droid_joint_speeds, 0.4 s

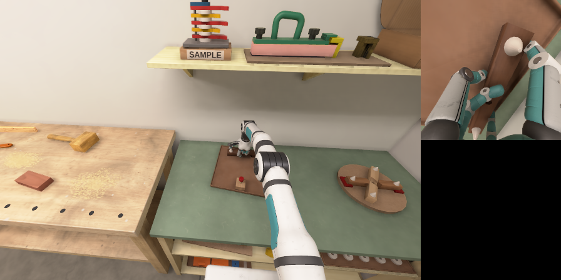R joints -3 75 37 0 59 40, 841 41 31, 16 0 -99, 79 -60 12, 145, tips 0 -23 148, 84 -24 146, 74 101 122, -53 77 145, 14 4 121. Torso joints 781. Base. Camera 29 194 830, 76 6 -65, 8 -100 0

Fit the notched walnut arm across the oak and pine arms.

[0.00, -0.15, 0.08, 0.00, 0.07, 0.00, 0.18, 0.000, -0.009, 0.005, 0.000, 0.000, 0.000, 0.000, 0.000, 0.000, -0.001, 0.001, -0.003, 0.001, 0.000, -0.002, 0.000, 0.000, 0.000, 0.000]
